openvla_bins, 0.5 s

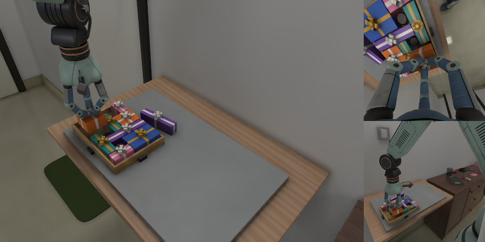R -235 -30 674, -2 77 64, -99 -13 12, 16, tips 0 -13 146, 14 9 146, -15 9 146. Base. Camera 528, 2 -77 -64

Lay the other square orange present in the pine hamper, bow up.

128 131 129 128 125 126 1 128 128 128 128 128 128 128 128 128 128 128 128
